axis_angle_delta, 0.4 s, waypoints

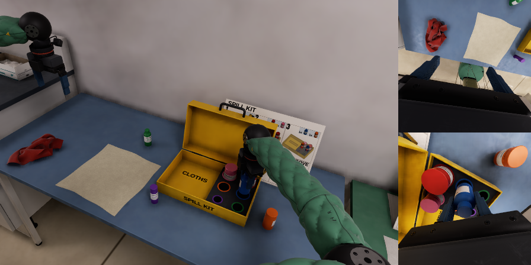R 806 -429 883, 0 0 -100, -77 -64 0, 43. L 679 295 1138, 0 0 -100, 0 -100 0, 110. Base. Camera 84 -507 1634, 74 29 -61, 40 -91 6

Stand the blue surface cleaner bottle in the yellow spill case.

right position: -0.1 -0.1 -0.9; rotation: -0.16 -0.40 0.90 0.1; gripper: 3.5
left position: -0.1 0.0 -0.1; rotation: -0.22 0.95 0.22 0.1
base: 0.0 0.0 0.0
